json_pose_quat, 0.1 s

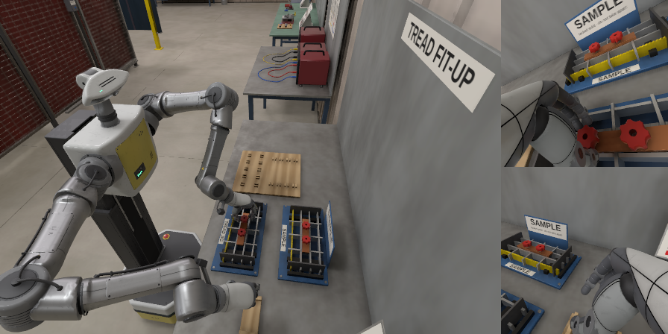R 628 -402 151, -5 50 -87, 99 10 0, 21, tips 14 25 134, 17 77 136, 7 47 80, -11 43 71. L 565 -75 59, 0 -1 -100, -89 -46 1, 36, tips 14 -25 134, 26 -76 136, 7 -77 135, -11 -44 71. Base. Camera 730 -754 959, -14 74 -66, 99 16 -3
{"right": {"position": [0.628, -0.402, 0.151], "rotation": [0.192, -0.646, -0.718, -0.173], "gripper": 0.021, "thumb": [0.014, 0.025, 0.134], "index": [0.017, 0.077, 0.136], "middle": [0.007, 0.047, 0.080], "ring": [-0.011, 0.043, 0.071]}, "left": {"position": [0.565, -0.075, 0.059], "rotation": [0.007, 0.853, -0.522, 0.002], "gripper": 0.036, "thumb": [0.014, -0.025, 0.134], "index": [0.026, -0.076, 0.136], "middle": [0.007, -0.077, 0.135], "ring": [-0.011, -0.044, 0.071]}, "base": [0.000, 0.000, 0.000]}

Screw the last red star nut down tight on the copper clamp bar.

{"right": {"position": [0.628, -0.401, 0.152], "middle": [0.006, 0.047, 0.079], "ring": [-0.011, 0.043, 0.070]}, "left": {"position": [0.564, -0.075, 0.058], "rotation": [-0.002, 0.875, -0.484, -0.002], "gripper": 0.026, "thumb": [0.015, -0.029, 0.134], "index": [0.026, -0.070, 0.136], "middle": [0.007, -0.073, 0.135]}}
